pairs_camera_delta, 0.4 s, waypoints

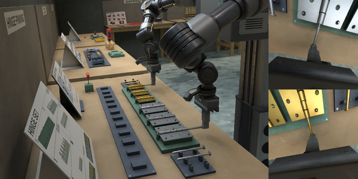R 113 -37 1632, 6 95 31, -22 -29 93, 0. L 275 137 1068, 6 95 31, -22 -29 93, 0. Base. Camera 514, -6 -95 -31

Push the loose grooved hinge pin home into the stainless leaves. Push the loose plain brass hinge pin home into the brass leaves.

R: position x=-40 y=+5 z=-9 rotation rx=+0.0 ry=+0.0 rz=+0.1 grip=+1 | L: position x=-46 y=+7 z=-10 rotation rx=+0.0 ry=-0.1 rz=+0.0 | base forward=-1 left=+0 turn_left=+0.0
